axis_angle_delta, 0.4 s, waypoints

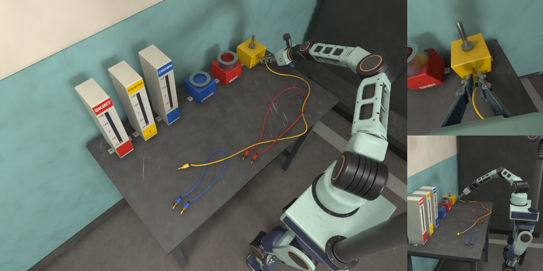R 683 -441 65, 74 0 -68, 0 -100 0, 13. Base. Camera 83 503 1054, 40 -34 -85, -66 -75 -1

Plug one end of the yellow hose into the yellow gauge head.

position: 2.7 0.4 0.2; rotation: -0.19 -0.98 0.07 1.6; gripper: 0.0
base: 0.0 0.0 -0.1
